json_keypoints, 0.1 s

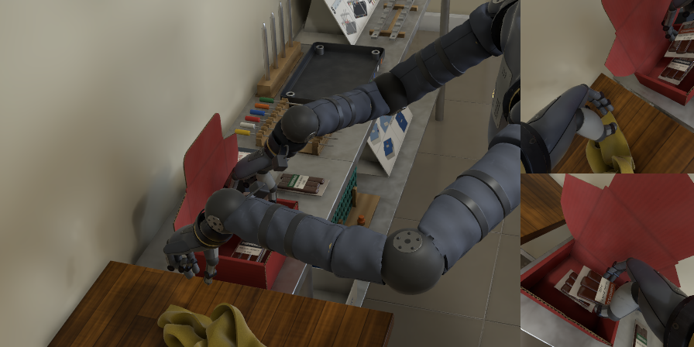R 599 15 118, 0 0 -100, 100 -9 0, 56, tips 15 12 124, 24 82 126, 6 84 125, -10 43 56, -22 42 51. L 650 290 167, 0 0 -100, -86 51 0, 23, tips 15 -28 124, 24 -65 126, 6 -65 125, -10 -40 67, -22 -39 60. Camera 293 1419 1182, 16 -81 -57, -99 -15 -7
{"right": {"points": [598.9, 14.5, 237.8, 561.1, 18.3, 117.9, 636.4, 11.8, 117.7], "thumb": [15.4, 12.3, 124.3], "index": [23.8, 82.2, 125.6], "middle": [6.3, 83.6, 125.2], "ring": [-10.2, 42.6, 56.2], "little": [-21.5, 41.8, 51.3]}, "left": {"points": [649.7, 289.6, 287.4, 631.5, 300.7, 167.4, 668.2, 278.8, 167.4], "thumb": [15.2, -27.6, 124.4], "index": [23.7, -65.4, 125.9], "middle": [5.9, -65.3, 125.2], "ring": [-10.0, -40.1, 66.5], "little": [-21.6, -39.4, 59.9]}}

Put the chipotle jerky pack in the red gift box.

{"right": {"points": [608.5, 38.3, 232.6, 579.2, 43.8, 112.4, 639.2, 32.8, 112.7], "thumb": [16.1, 26.9, 122.5], "index": [22.8, 75.3, 124.5], "middle": [5.7, 75.7, 124.0], "ring": [-10.3, 42.7, 55.7], "little": [-21.0, 41.9, 51.4]}, "left": {"points": [649.6, 289.3, 287.7, 631.4, 300.4, 167.7, 668.1, 278.5, 167.7], "thumb": [15.3, -27.5, 124.5], "index": [23.0, -65.7, 125.5], "middle": [5.8, -65.4, 125.2], "ring": [-9.9, -40.1, 66.9], "little": [-21.1, -39.7, 60.0]}}
